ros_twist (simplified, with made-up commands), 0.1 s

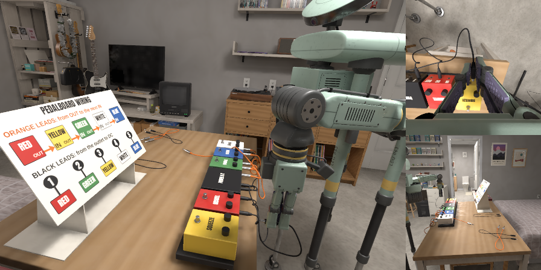R 469 464 893, -1 0 -100, 22 98 0, 9. Base. Camera 674 851 1216, -9 -94 -33, -100 7 5

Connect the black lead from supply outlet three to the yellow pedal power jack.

twist: {linear: {x: 0.073, y: -0.045, z: -0.156}, angular: {x: 0.00, y: 0.00, z: 0.00}}
gripper: {position: 0.000}
cmd_vel: {linear: {x: 0.000, y: 0.000}, angular: {z: 0.00}}
